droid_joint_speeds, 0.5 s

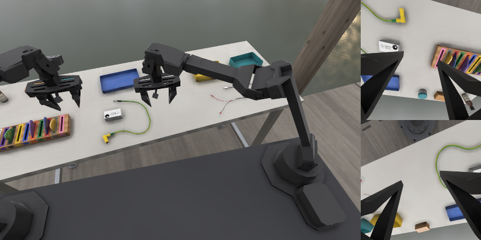R joints 56 35 53 -1 92 56, 351 -40 980, 1 -1 -100, 0 100 -1, 66. L joints 33 2 97 -2 79 36, 375 271 1004, 4 1 -100, -4 100 0, 60. Camera -134 -15 1499, 59 -12 -80, -20 -98 0

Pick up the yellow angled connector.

[-0.27, -0.15, 0.46, 0.40, -0.48, 0.66, 0.51, 0.20, 0.06, 0.15, 0.01, -0.23, 0.51, 0.51]
